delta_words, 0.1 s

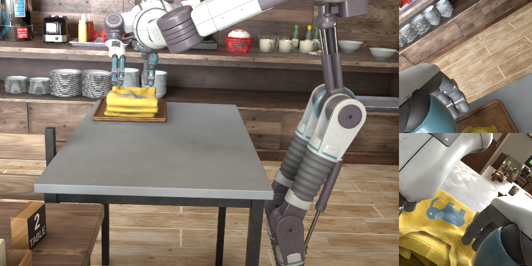R -308 379 1999, 2 99 -13, 13 -14 -98, 61, tips 22 17 153, 30 98 155, 6 99 155. L -183 380 2020, 2 99 -10, 14 -11 -98, 60, tips 22 -18 153, 30 -98 154, 6 -98 154. Base. Camera 487, 1 28 96, 100 -5 0

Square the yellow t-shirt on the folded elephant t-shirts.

R up 14 near 3 tipaway 2 cw 1 tipleft 1t500500500i500501500m500499500 L up 14 near 5 tipaway 2 cw 1t500500500i500500500m500500500 B500500500
